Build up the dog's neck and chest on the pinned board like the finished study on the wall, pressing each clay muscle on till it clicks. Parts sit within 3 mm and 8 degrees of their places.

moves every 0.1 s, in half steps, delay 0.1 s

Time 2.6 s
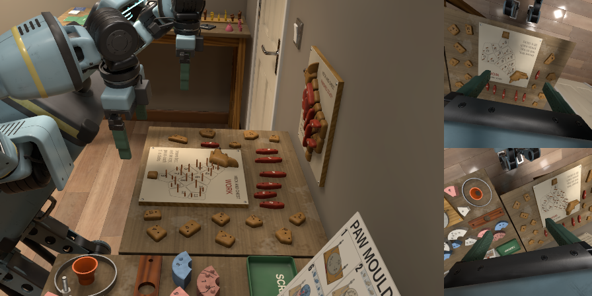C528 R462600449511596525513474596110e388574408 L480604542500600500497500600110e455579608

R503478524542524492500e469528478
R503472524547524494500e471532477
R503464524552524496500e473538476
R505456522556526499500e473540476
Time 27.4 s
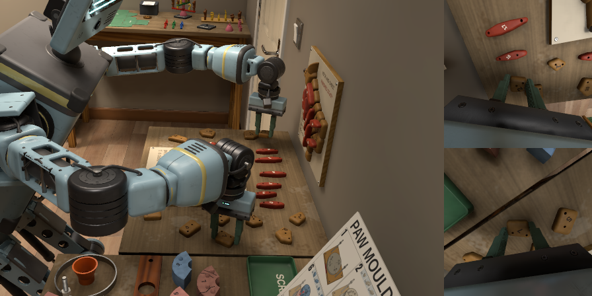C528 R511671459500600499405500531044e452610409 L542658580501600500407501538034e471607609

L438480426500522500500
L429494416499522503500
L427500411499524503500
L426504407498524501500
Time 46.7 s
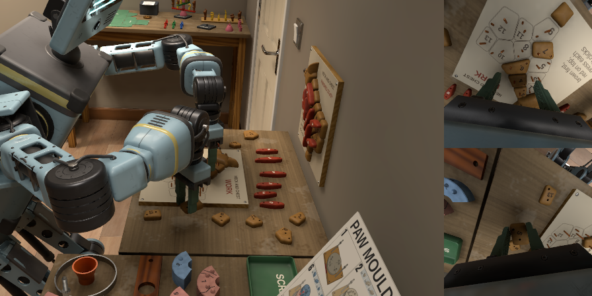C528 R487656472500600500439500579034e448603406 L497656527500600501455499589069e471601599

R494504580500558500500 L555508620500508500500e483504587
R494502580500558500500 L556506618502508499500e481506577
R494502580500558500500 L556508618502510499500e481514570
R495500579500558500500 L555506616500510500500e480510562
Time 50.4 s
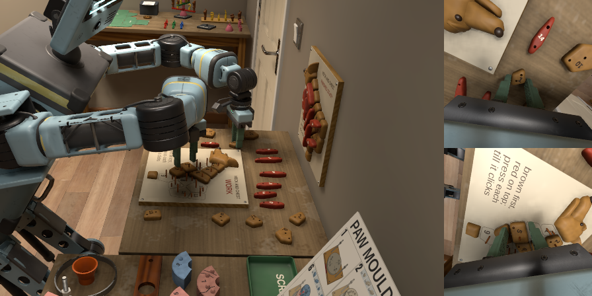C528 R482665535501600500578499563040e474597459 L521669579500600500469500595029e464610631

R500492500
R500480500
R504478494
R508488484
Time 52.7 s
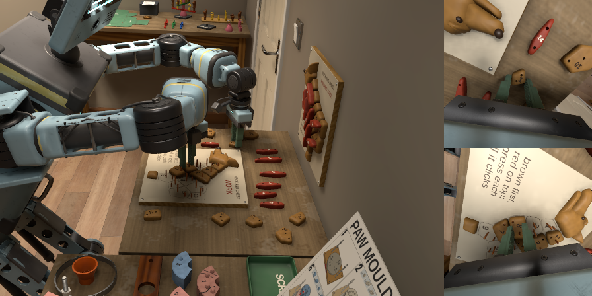C528 R484665532502600500578498562018e474597456 L521668579500600500469500595028e464609630

R500532500
R500512500
R500494500
R500478500501500502500
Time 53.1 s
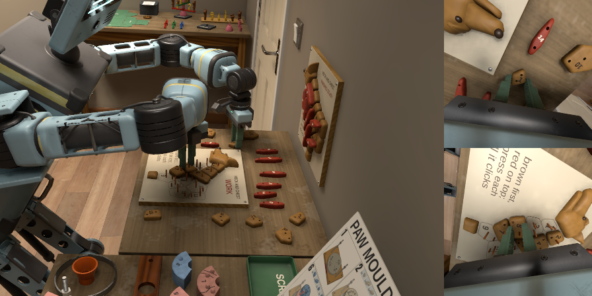C528 R484665532502600499578499563018e474597456 L521669579500600500469500595028e464610630

R500472500
R500484500
hold
hold
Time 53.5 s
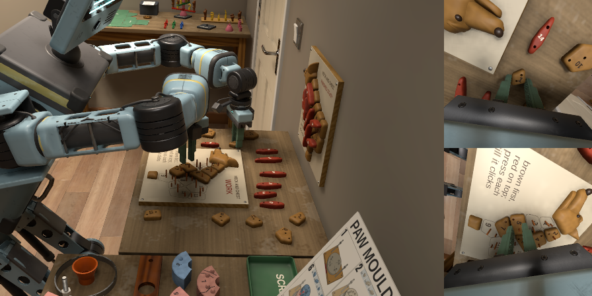C528 R484661532501600500578499563018e473596456 L521669579500600500469500595028e464609631

R495500487500494500526 L500484500
R490500470500484500500 L500466500500502500500
R483498447500470500500e488494449 L499462498500518500500
R474498426500458500500 L498468496500538500500
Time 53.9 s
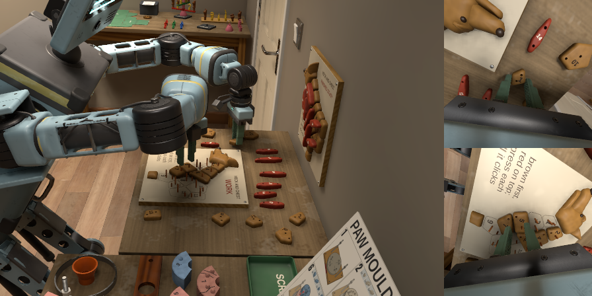C528 R483661529501600500574499567033e473596453 L521665579500600500469500595028e464608631

R469496413500450500500 L497466493500556500500
R468496410500446500500 L492464486500566500500e501478493
R470498409500446500500 L487470479501568502500
R470498409498446501500 L484476472500568500500
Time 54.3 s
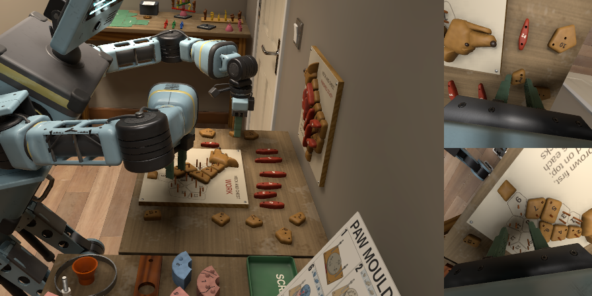C528 R476660511501600500546499589044e467596434 L520658578500600500508500600028e464605630

R467498408498446501500e447510411 L481488469500570500500
R468498411498448501500e441506418 L480496467500570500500
R472498421498454501500 L479500463500570500500
R477498432499460503500 L479500463500570500500e506498487
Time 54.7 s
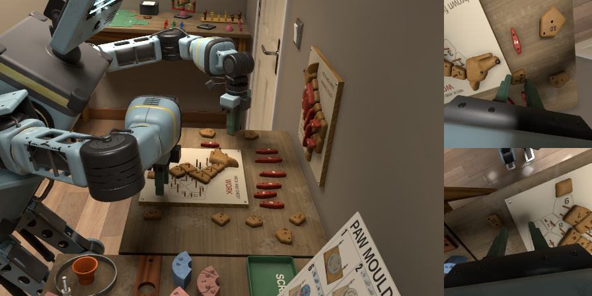C528 R470660491501600500507500600044e456599415 L516654571500600500558500582028e465604628

R485496452500472500500 L479500465500570500500
R491500471498484501500 L479502465500568500500
R495502487 L478504466500568500500
L479502465500570500500
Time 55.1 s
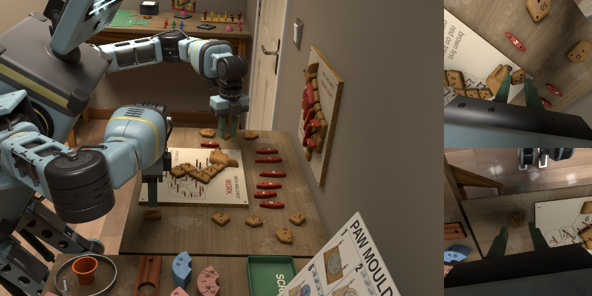C528 R466659479500600499484501599044e447601405 L512654563500600500591500541028e466604625

R500500500500500500500 L479502465500570500500e505498485
L479500465500568500500e506496483
L479502463500570500500e507500480
L477504464500570500500
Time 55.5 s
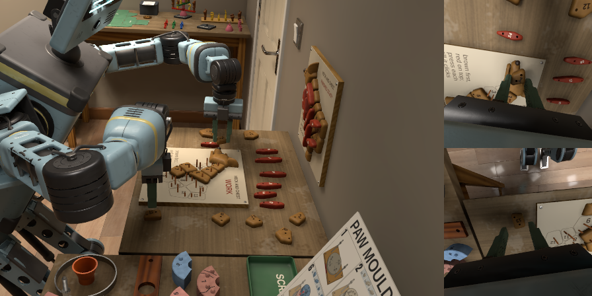C528 R465659479500600499484501599044e446601405 L507654555500600500599500489028e467604621

L479500465500568500500
L479502465500570500500
L479502465500570500500
L479500465500566500500e505500481
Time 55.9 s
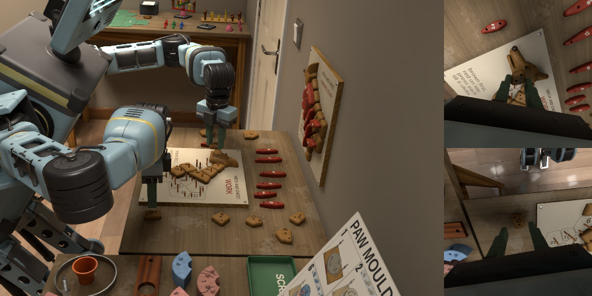C528 R466659479500600499484501599044e446601405 L502655547500600501580500440028e469606616

L482500471498558501500e505498481
L486500476500548500500e504502483
L489500483500534500500e502498488
L493504488500520500500
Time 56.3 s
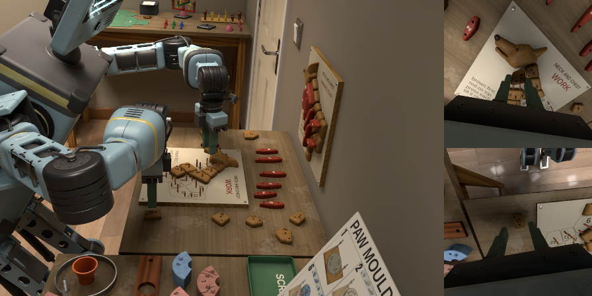C528 R466659479500600499484501599044e446601405 L499655541501600500546500411028e470606612

L498506494
L497508499500502500500
L500506500
hold
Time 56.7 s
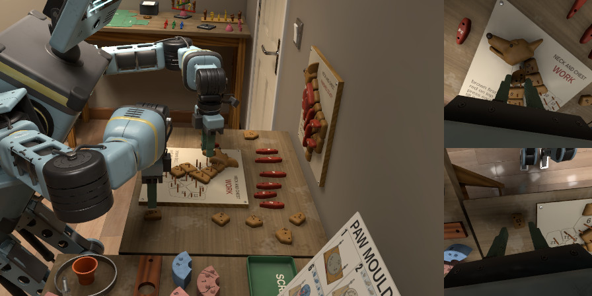C528 R466659479500600499484501599044e446600405 L497656539501600500537500407028e471606611

L500502500
hold
hold
L501500502
hold
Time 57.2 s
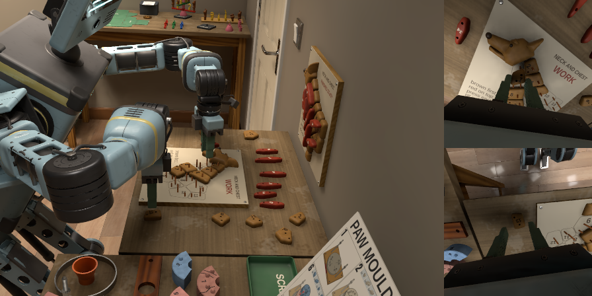C528 R466659479500600499484501599044e446600405 L497657539501600500537500407028e471607611

hold
R501512502 L501504502
R501526502 L501508502
R500538500 L501510502
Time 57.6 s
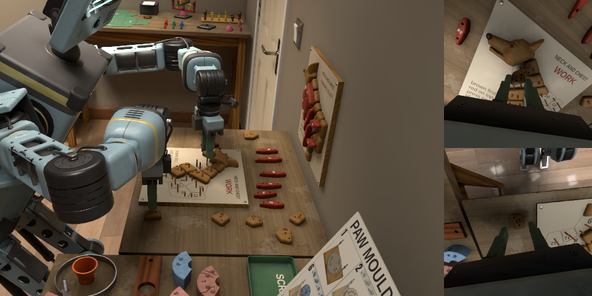C528 R466661479500600499484501599044e447601405 L498658539501600500537500407028e471607611

R500544500 L500510500
R498538501 L500514500
R500526500 L500518500
R500512500 L500520500
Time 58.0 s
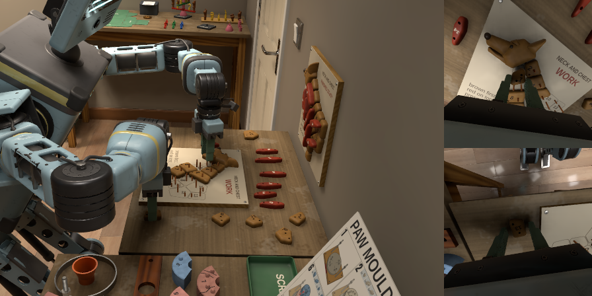C528 R465669479500600499484501599044e448605405 L498660539501600500537500407028e471608612

L500516500
R500500500 L500510500
hold
hold
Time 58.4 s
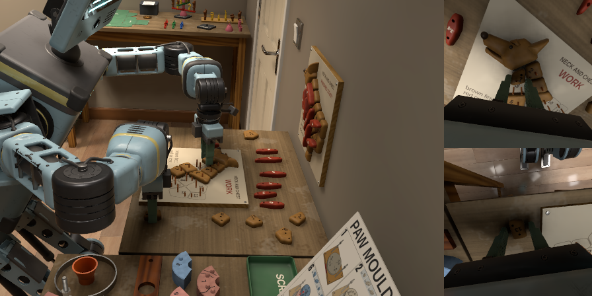C528 R465670479500600499484501599044e448606405 L498663539501600500537500407028e471610612

hold
R500500500500500500460 L501500502500500500510
R500500500500500500460 L501500502500500500507
R500500500500500500462
hold
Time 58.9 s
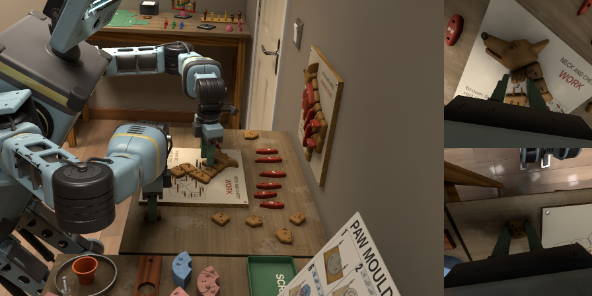C528 R466670479500600499484501599030e448606405 L498663540501600500537500407035e471610612

L499492498
L500478500
L501476502500490500500
L502488506500472500500
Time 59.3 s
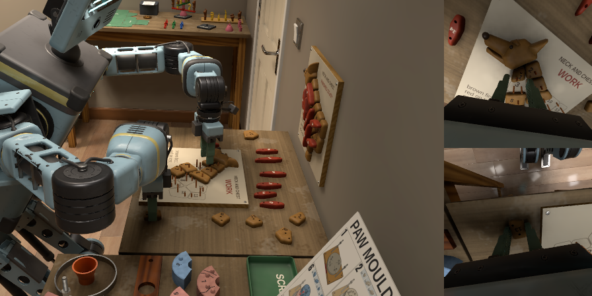C528 R466670479500600499484501599029e448606405 L498661540501600500537500407035e471609612

L503498507500464500500
L505500507500470500500
L502500504500480500500
L501500502
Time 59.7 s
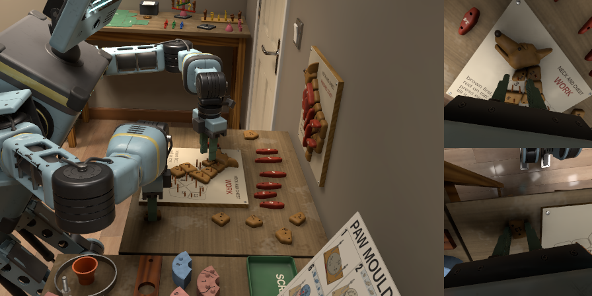C528 R466670479500600499484501599029e448606405 L498659541501600500557500418035e470609613

hold
hold
hold
L500502500500500500477
hold
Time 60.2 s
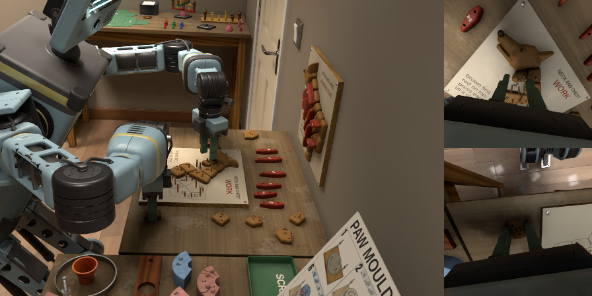C528 R466670479500600499484501599029e448606405 L498659541501600500560500420035e470609613

L500500500
hold
hold
hold
L500506500
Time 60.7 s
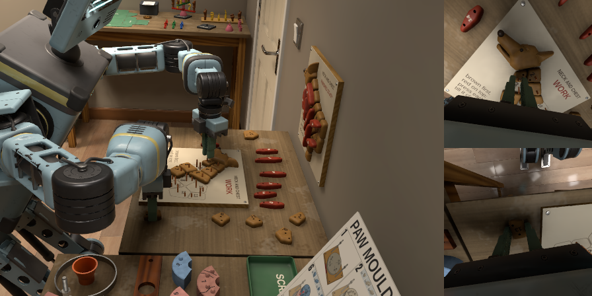C528 R466670479500600499484501599029e448606405 L498659541501600500560500420012e470609613

L500518500
L500526500
L500528500e501508497
L498528501
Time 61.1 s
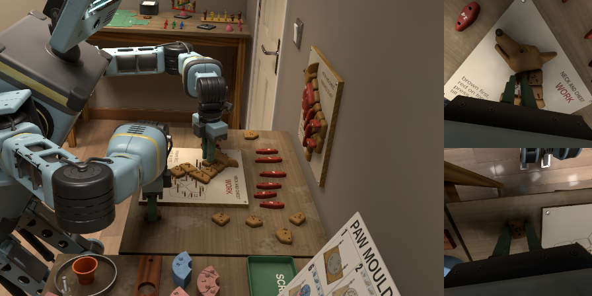C528 R466670479500600499484501599029e448606405 L498663541501600500560500420012e470611613

L498536501
L498542501
L498542501
L498532501
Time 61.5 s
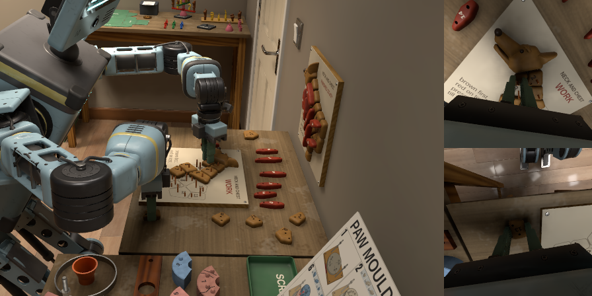C528 R465670479500600499484501599029e448606405 L499664541503600499560498420012e470611613

L498510501
L498492501
L498476501
L498470501
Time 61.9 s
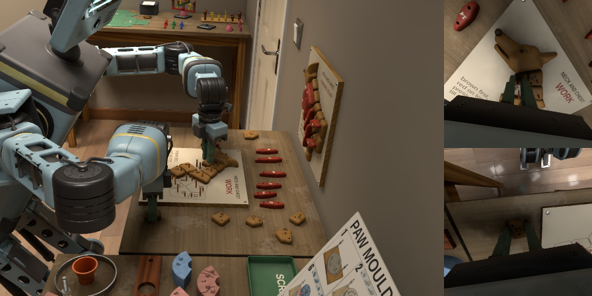C528 R466670479500600499484501599029e448606405 L498662541501600500560500420012e470611613

L500484500
hold
hold
hold
